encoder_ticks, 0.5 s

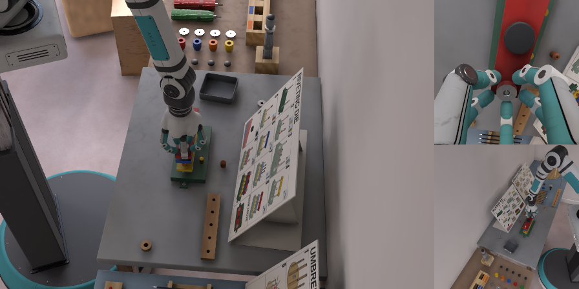R joints 40 48 116 0 16 26, 400 -282 132, 0 0 -100, 41 -91 0, 35, tips 0 -26 147, 24 -8 146, 15 20 146, -15 21 146, -25 -8 146. Torso joints 885. Base. Camera 191 -1216 1346, 19 59 -79, 95 -31 0
2500,2592,3365,2045,2234,2349,35,0,-26,147,24,-8,146,15,20,146,-15,21,146,-25,-8,146,885,0,0,2048

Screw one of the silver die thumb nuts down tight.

2501,2592,3364,2050,2235,1668,35,0,-26,147,25,-8,147,15,20,146,-15,21,146,-25,-8,147,885,0,0,2048
